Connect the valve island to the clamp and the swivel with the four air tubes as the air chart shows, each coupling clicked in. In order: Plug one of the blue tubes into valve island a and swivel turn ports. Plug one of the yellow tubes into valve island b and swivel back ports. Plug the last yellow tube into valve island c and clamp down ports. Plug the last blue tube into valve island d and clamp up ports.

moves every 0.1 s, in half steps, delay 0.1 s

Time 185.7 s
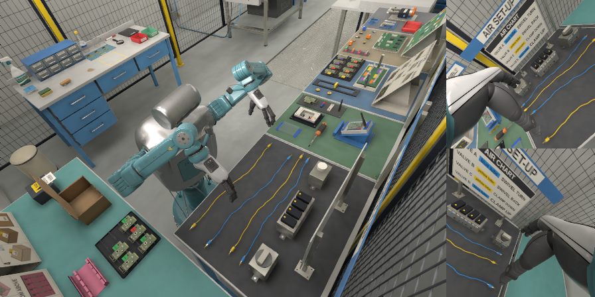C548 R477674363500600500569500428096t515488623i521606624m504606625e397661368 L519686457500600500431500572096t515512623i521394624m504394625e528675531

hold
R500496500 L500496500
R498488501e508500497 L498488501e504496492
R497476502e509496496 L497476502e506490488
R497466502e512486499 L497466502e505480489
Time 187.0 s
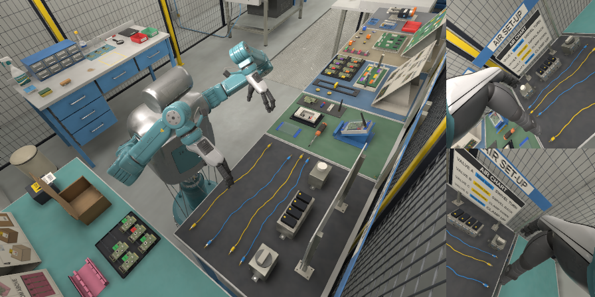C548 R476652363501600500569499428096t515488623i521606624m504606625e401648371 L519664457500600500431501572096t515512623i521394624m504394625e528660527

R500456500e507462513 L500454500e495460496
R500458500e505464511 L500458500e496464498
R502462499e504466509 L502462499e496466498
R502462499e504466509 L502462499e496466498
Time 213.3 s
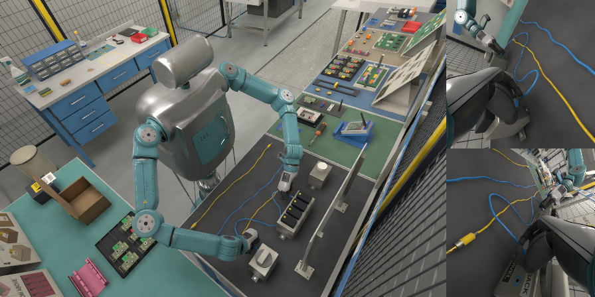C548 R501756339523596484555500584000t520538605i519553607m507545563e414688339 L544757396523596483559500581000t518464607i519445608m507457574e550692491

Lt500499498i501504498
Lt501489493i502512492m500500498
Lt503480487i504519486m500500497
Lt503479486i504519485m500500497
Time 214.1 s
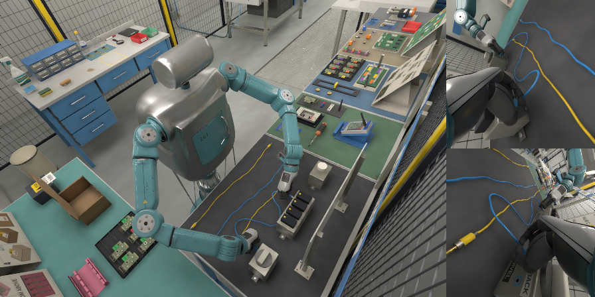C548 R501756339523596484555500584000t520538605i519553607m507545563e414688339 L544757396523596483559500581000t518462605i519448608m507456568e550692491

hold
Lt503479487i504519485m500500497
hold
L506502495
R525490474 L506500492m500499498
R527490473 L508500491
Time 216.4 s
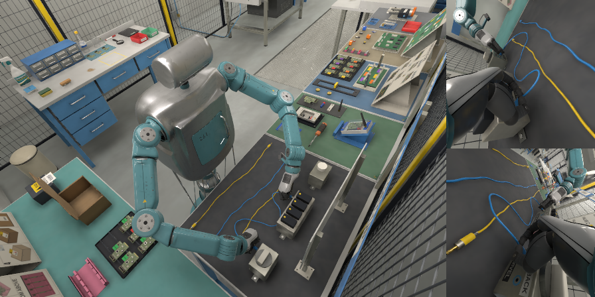C548 R500756339524596484555501584000t520538606i519553608m507545563e414688339 L545758395521596484560500580000t519462605i520448607m507455563e550692488

R517490483 L532490479
R509492490 L521492485e507488499
R503494495 L514494491
R498496501 L506494495
R497496503t501520486i504480485 L505496496
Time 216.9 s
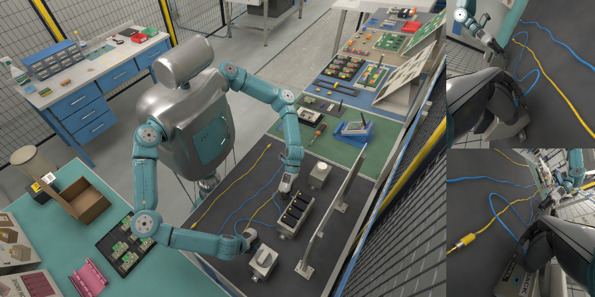C548 R500756339525595483556501583000t519538606i519553608m507545563e412687339 L545757396522596483560501580000t519462605i520448608m507455563e551691490

R498496501
L506496495
hold
hold
R500500500
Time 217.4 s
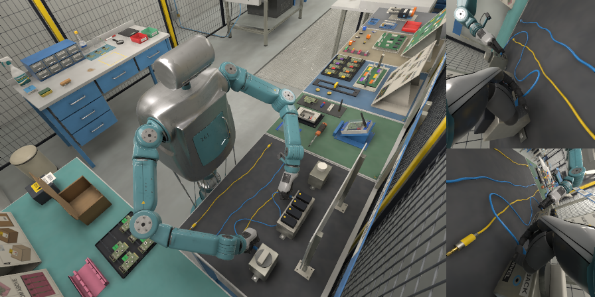C548 R500756340525595483556500583000t519538606i519553608m507545563e411687339 L545757396522596483560501580000t519462605i519448608m507455563e551691490

hold
hold
hold
R500500500
hold
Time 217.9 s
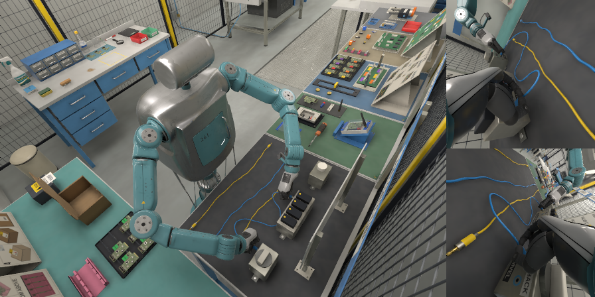C548 R500756339525595483556500583000t519538606i519553608m507545563e411687339 L545757396522596483560501580000t519462605i519448608m507455563e551691490

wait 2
Rt502521486 L505496496t502480487
Rt501514491i503487490m500499503 Lt501486492i503512491m500500502
Rt499501499i500500497m500498507 L505494496t500498498i500499497m500500506
Rt499494500i499509499m500500507 Lt499506502i499490500m500502508
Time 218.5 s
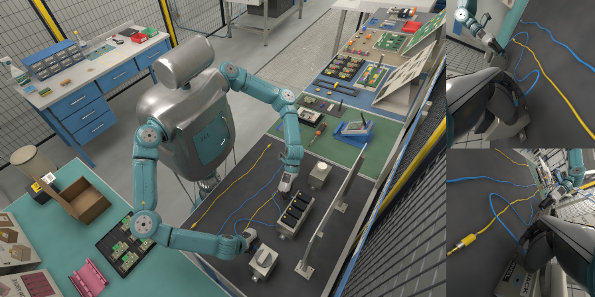C548 R500756340525595483556500583000t519538606i519554608m507544566e411687339 L544757396522596483560501580000t519462605i519447608m507456565e551691490

Rt499492502i499510500m500500505 Lt499508503i499489500m499501508
Rt499492502i499509501 Lt499509503i499489501
Rt500497500i500503500m500500502 Lt498506501i499495501m500500502
Rm500500504 Lt499501499i499500500m500500502
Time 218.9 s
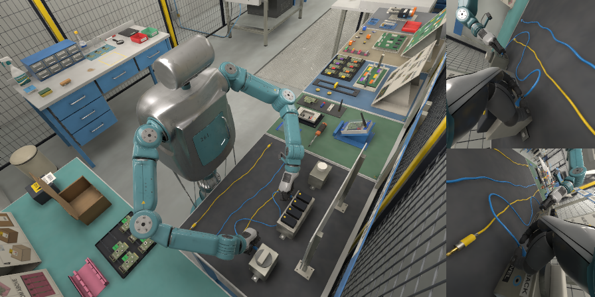C548 R500756339525595483556500583008t518530608i518563608m507544571e411687339 L545756395522596482559501580009t518470608i518436608m506457573e551690490

Rt500501499i500499500 Lt500498499i500502500
L500500500
L500500500
L497498503
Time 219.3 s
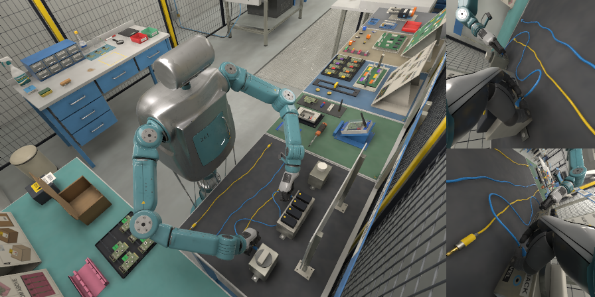C548 R500756339525595483556500583007t518531606i518563608m507544574e411687339 L545756395522596482559501580008t518469607i518437608m506457574e551690490

hold
L497498503
hold
hold
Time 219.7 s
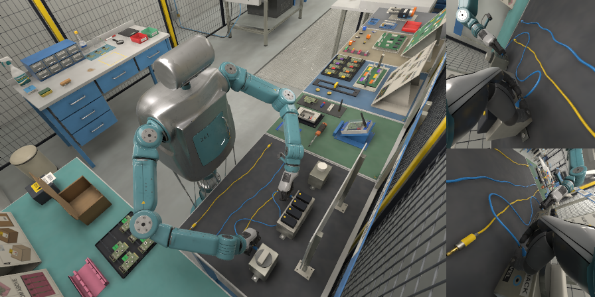C548 R500756339525595483556500583007t518531606i518563608m507544574e411687339 L545756395522596483559501580007t518469607i518437608m506457574e551690490

hold
L501502502
L503504503
L501504504
L501504504
L500502503
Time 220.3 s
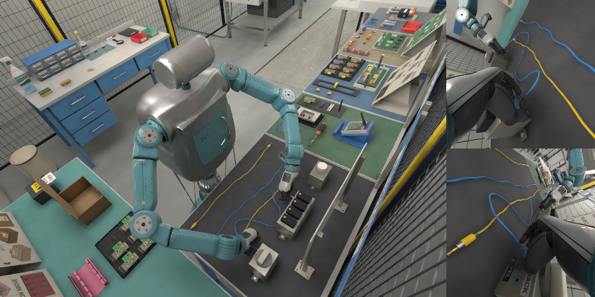C548 R500756339525595483556500583007t518531606i518563608m507544574e411687339 L545757396522596483559501580007t518469607i518437608m506457574e551691491

hold
Lt500499500i500503500
Lt500497499i500505500
Lt500496500
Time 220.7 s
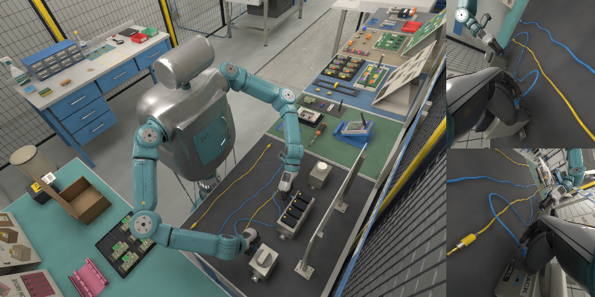C548 R500756339525595483556500583007t518531606i518563608m507544574e411687339 L545757396522596483559501580005t518468607i518439608m506457574e551691491

Li501505500
Lt500497500i501505500
Li501505500
Lt500498500i500505500
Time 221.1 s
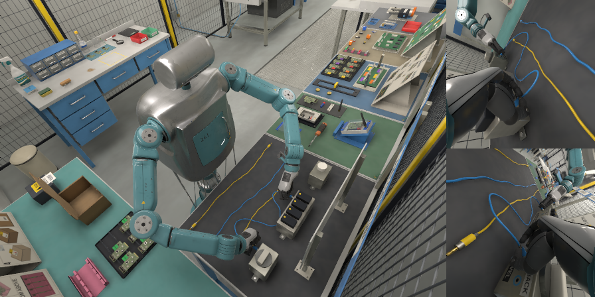C548 R500756339525595483556500583007t518531606i518563608m507544574e411687339 L545757396522596483559501580000t518464607i519444608m506457574e551691491

Lt500502500i500501500
Lt501494496i501507495m500500498
Lt502486491i503514490m500500497
Lt503479486i505519485m500500497
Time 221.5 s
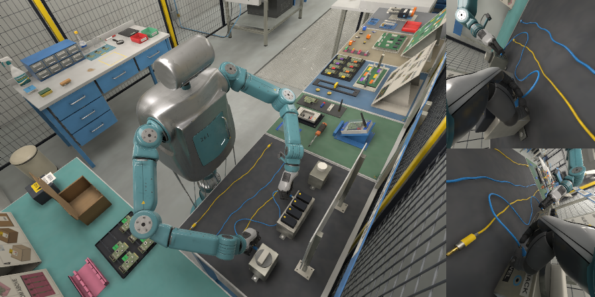C548 R500756339525595483556500583007t518531606i518563608m507544574e411687339 L545757396522596483559501580000t518463605i519447607m506457572e551691491

Li504518487m500500497
Lt502481489i504518487m500500497
Lm500500497
Lt503481488i504519486m500500497
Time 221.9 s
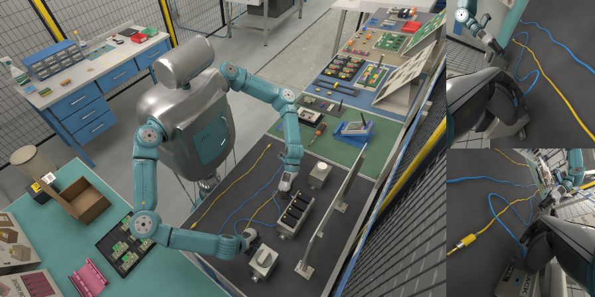C548 R500756340525595483556500583007t518531606i518563608m507544574e411687339 L545757396522596483559501580000t518462605i519448607m506457568e551691491

Lm500500497
hold
Lt503480488m500500497
L502500499
L502500496
L505498493m500499498
L509496492
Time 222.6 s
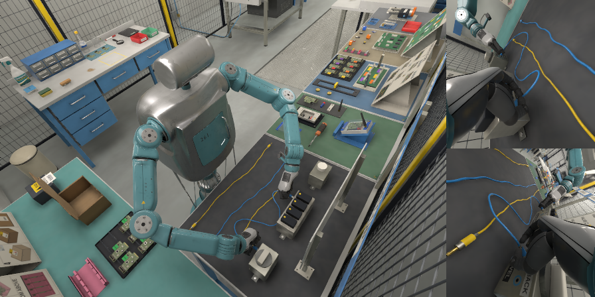C548 R500756340525595483556500583007t518531606i518563608m507544574e411687339 L545757396522596483560501580000t518462605i519448607m506457564e551691491

L514496491
L517494489
L518494487
L521494485
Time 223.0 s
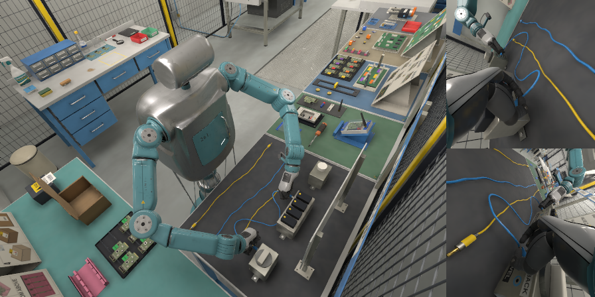C548 R500756340525595483556500583007t518531606i518563608m507544574e411687339 L545757396522596483560501580000t518462605i519448607m506456563e551691490

L524492485
L524492485
L524492485
hold
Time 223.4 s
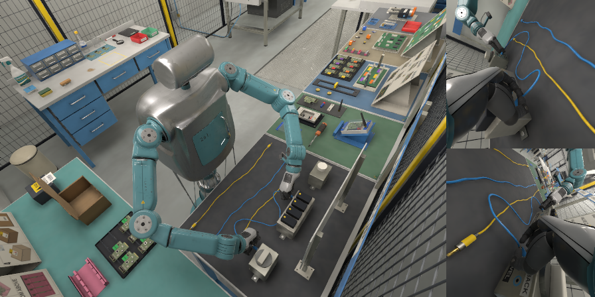C548 R500756340525595483556500583007t518531606i518563608m507544574e411687339 L546757395521596483560501580000t519462605i520448607m506456563e551691489

hold
L518494490
L509496495
L502498499
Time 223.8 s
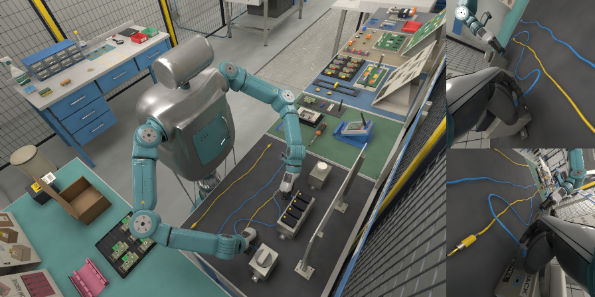C548 R500756340525595483556500583007t518531606i518563608m507544574e411687339 L546757395522596483560501580000t519462605i520448607m506456563e551691490

L497498503
L497500503
hold
R500500500
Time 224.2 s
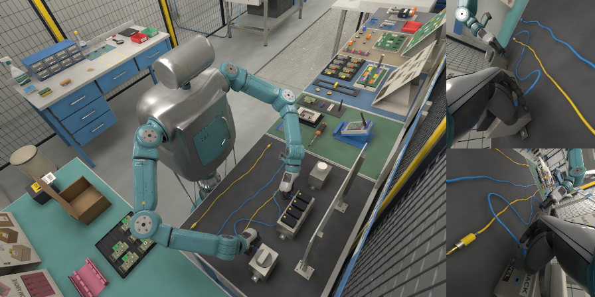C548 R500756339525595483556500583007t518531606i518563608m507544574e411687339 L546757396522596483559501581000t518462605i519447608m506456563e551691490

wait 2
Rt500498500i500502500 Lt503483489i504517487m500499501
R498496501 Lt501493496i501506494m500500505
L500500500t500504501i499493499m500501507
Lt500509501i499488500m500501509
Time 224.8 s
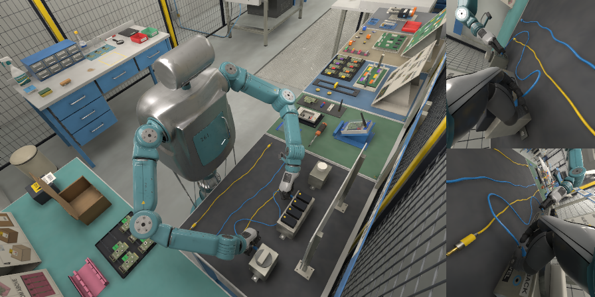C548 R500755340525595483556500583010t518529606i518565608m507544574e411687339 L546757396522596483559501580000t517462605i519445607m506456567e551691490

R500498500 Lt500511502i498488500
Li499492501m500500505
Lt500503500i500498500
Lm500500501
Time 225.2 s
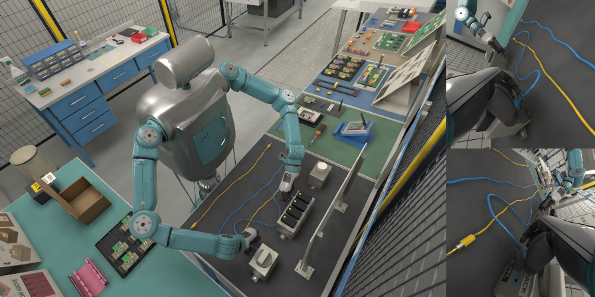C548 R500755340525595483556500583010t518529606i518565608m507544574e411687339 L546757396522596483559501580011t517472606i518434607m506457574e551691490

Lt500499499i500501500
R502500499 L502498499t500499500
R500498500 L500496500
R495492504 L495490504
R488484507500502500500 L492484512500498500500
R481474511500504500500 L489474522500494500500
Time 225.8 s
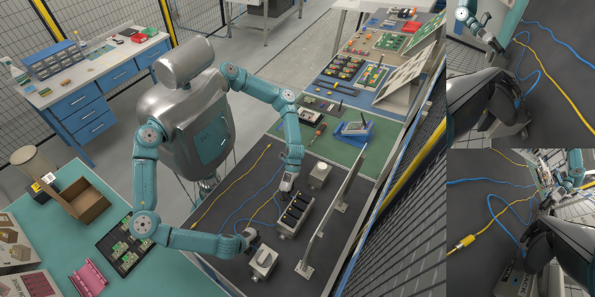C548 R499754340525595483556500583010t518529606i518565608m507544574e409686338 L545755397522596483559501581011t518471607i518435608m506457574e551690492

R475472513503514500500t499497500i499503500 L495470538500484503500
R471474509506526501500 L512474558501470504500
R469482503507540502500t500498500 L534484578502456509500
R468492496508552504500t500499500 L554490593502442512500
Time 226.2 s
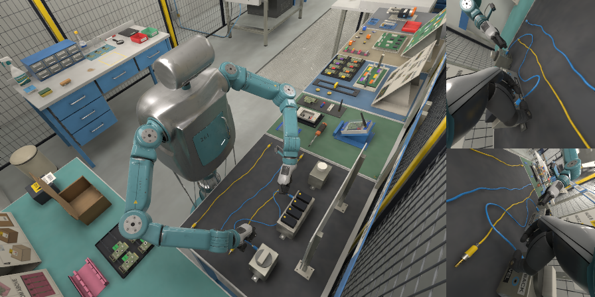C548 R494749342522596482567499574014t517527606i517567608m507544574e400682337 L546750406523596486546502589011t518471607i518435608m506457574e553688505

R470500492510558502500 L566496604502432512500
R473500489511562501500 L568500607502430512500
R471504490511564501500 L567502603502430512500
R471506490510566502500 L565506600502432512500
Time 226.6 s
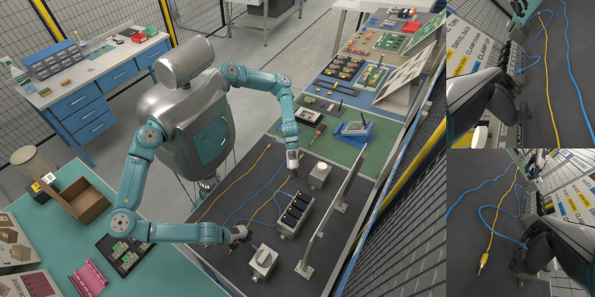C548 R486749340511598481594496535014t517526606i517568608m507544574e392679338 L560749430518598499493503600011t518471607i518435608m506457574e549686526

R471512493511568504500 L558510595502438512500e483476564
R471516493511572504500 L551516590501442510500e484476555
R471520496511574504500 L545520582502444509500e485482544
R473522496513574503500 L538524577502448509500
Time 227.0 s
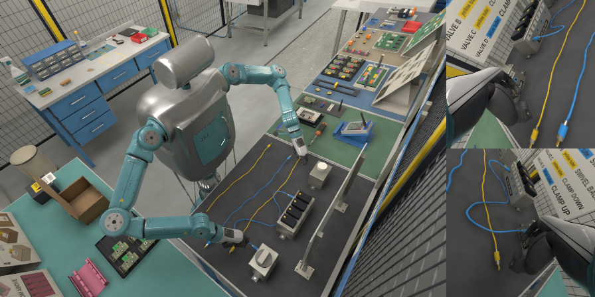C548 R480751338500599486600498492014t517526606i517568608m507544574e387683341 L570752448510599504456501590011t518471607i518435608m506457574e545682538

R479524497510570502500 L532524564501456507500
R483524498510564502500 L523524546502464506500
R489520499507550502500 L515520527501474504500
R494514499504534502500 L506516511501486502500
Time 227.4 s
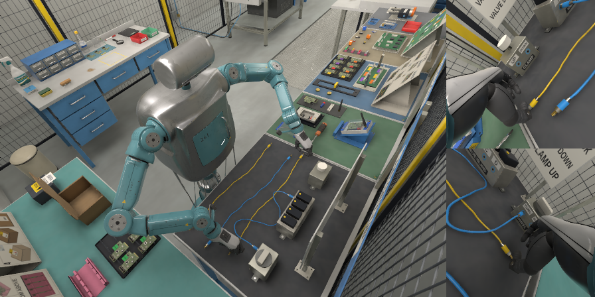C548 R476756338494600496582503443014t517526606i517568608m507544574e387690344 L576757460503600507430497572011t518471607i518435608m506457574e543681541

R500510500501518502500 L501510502
R500504500500508500500 L500504500500498500500
R500502500500502500500
hold
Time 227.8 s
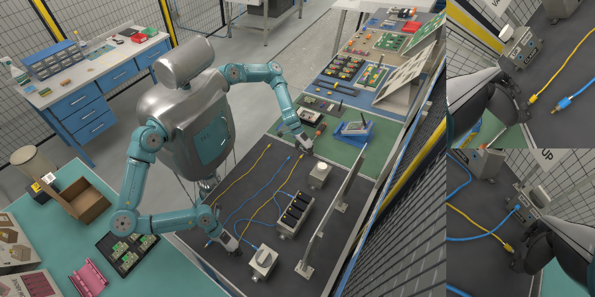C548 R475758338493600497577503436014t517526606i517568608m507544574e389692345 L576758461502600507428496570011t518471607i518435608m506457574e543682541

R500500500
hold
R503502503 L497502497
R505508506 L495506494
R509516511 L491514489
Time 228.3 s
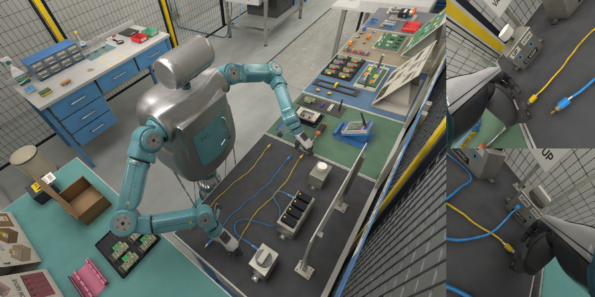C548 R476759339493600497577503437014t517526606i517568608m507544574e389693346 L575759460502600507428496570011t518471607i518435608m506457574e543682540

R510520512500498500500 L488520489
R509524511 L490522491
R506526508e511510504 L492524494
R504524505 L496522495
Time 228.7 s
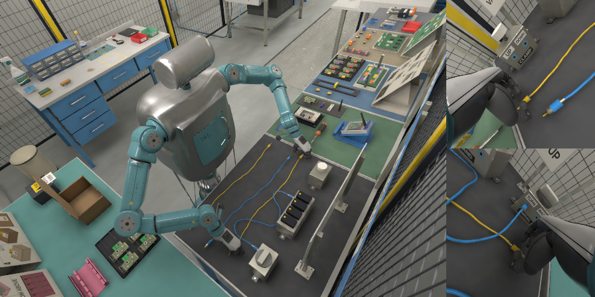C548 R478764341493600497578503437014t517526606i517568608m507544574e391696347 L573764458502600507429496570011t518471607i518435608m506457574e542686538

R501518502t500503500i500497500 L499520498t500498500i500502500
R499514498t501505500i501495500 L500514500t500496500i500505500
R500508500i501495500 L500508500t500496500
Ri501495500 L500504500t500497500i501505500
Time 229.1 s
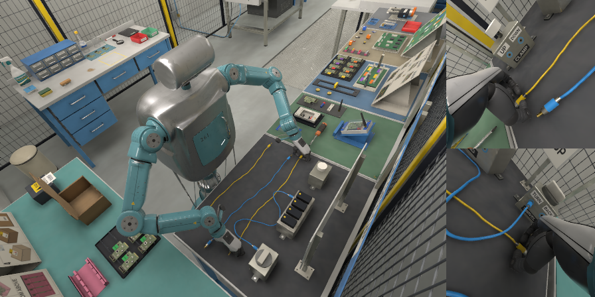C548 R478766341493600497578503437008t518530606i518564608m507544574e392697348 L573766458502600507429496570006t518468607i518438608m506457574e542688538

Ri500495500 Lt500498500i501505500
Rt500501500i501495500 Lt500498500i501505500
Rt500502500i501495500 Lt500498500i500505500
Rt500503500i501495500 Lt500498498i500503498
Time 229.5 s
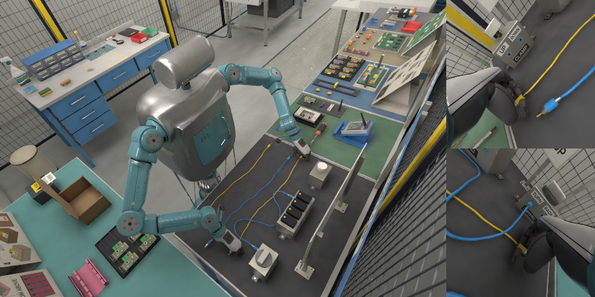C548 R478766341493600497578503437004t518532606i519558608m507544574e392697348 L573766458502600507429497570002t517466607i519443608m506457574e542688538

Rt500504500i500495500 Lt501490494i502510494m500500497
Rt500502498i500497498 Lt503482488i504516488
Rt501510494i502490493m500500497 Lt503481488i504517488m500500497
Rt502518489i504484488 Lt503480488i504519487m500500497
